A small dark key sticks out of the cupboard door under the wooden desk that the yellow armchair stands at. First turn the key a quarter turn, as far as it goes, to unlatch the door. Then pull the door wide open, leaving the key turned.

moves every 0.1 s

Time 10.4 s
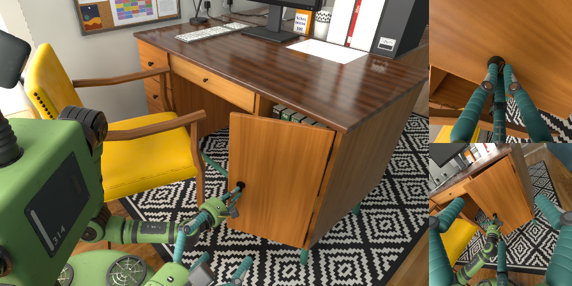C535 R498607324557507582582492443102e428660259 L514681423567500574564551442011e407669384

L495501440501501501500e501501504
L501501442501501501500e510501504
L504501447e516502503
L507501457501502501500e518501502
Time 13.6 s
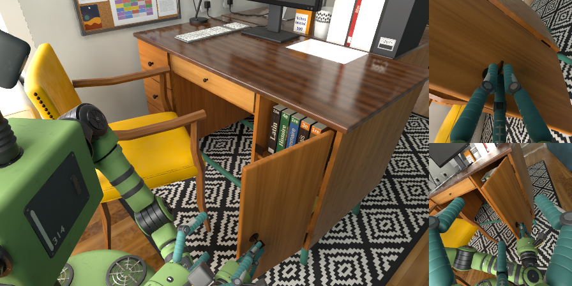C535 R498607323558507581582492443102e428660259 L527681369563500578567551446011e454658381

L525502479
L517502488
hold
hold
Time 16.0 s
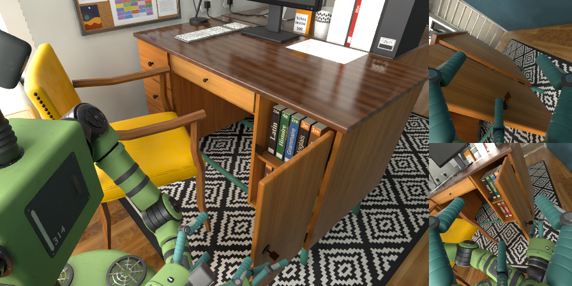C535 R499607324557507582582492443102e428660259 L536661339590500545538551423102e460653379

hold
hold
hold
hold
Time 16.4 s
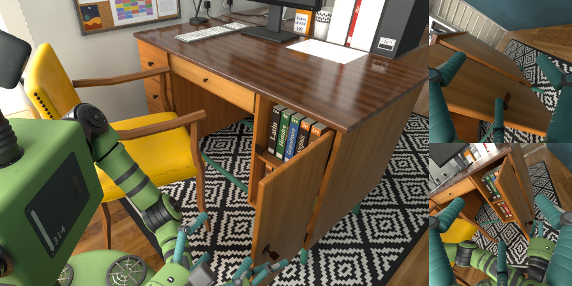C535 R499607324557507582582492443102e428660259 L536661339590500545538551423102e460653379

hold
hold
hold
hold
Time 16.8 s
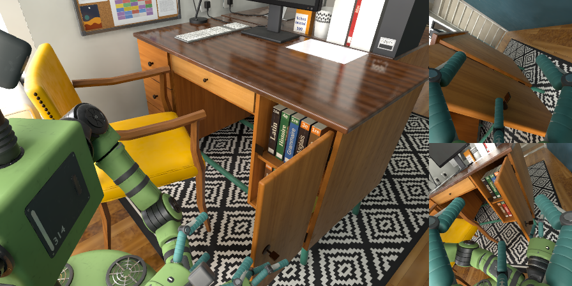C535 R499607324557507582582492443102e428660259 L536661339589500545538551423102e460653379

hold
hold
hold
hold
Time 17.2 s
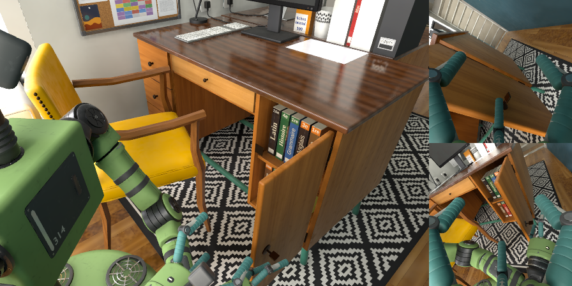C535 R499607324557507582582492443102e428660259 L536661339589500545538551423102e460653379

done
